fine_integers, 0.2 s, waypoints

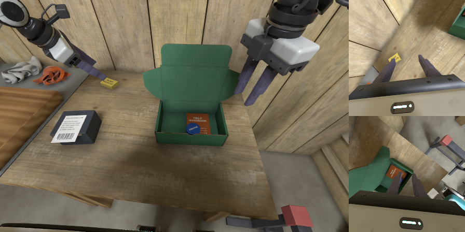R 457 -171 219, 8 1 -100, -91 -40 -7, 37. L 625 336 178, 49 -23 -84, -71 -67 -23, 82. Base. Camera 147 5 480, 65 4 -76, 6 -100 0
45672,-17053,21870,-25880,16937,-922,3684,62477,33647,17791,-27274,12784,-8820,8178,0,0,0

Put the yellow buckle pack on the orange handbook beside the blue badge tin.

49461,-18321,23369,-24370,18854,-1101,2984,66269,35329,14879,-28034,11001,-10333,8977,3,-2,-1
